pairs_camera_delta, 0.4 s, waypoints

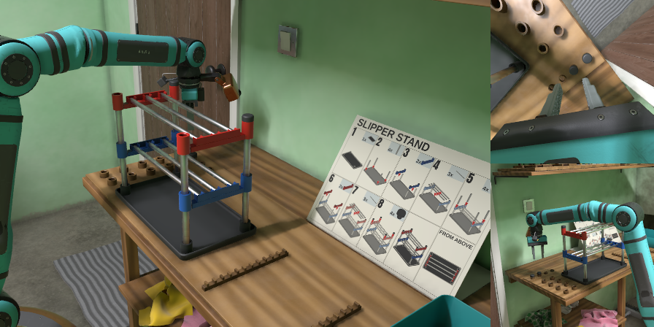R -172 -126 1558, -1 91 42, -11 -42 90, 39. Base. Camera 671, 2 -91 -41

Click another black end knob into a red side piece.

position x=+4 y=+48 z=+28 rotation rx=-0.1 ry=-0.5 rz=+1.1 | base forward=+0 left=+0 turn_left=+0.0
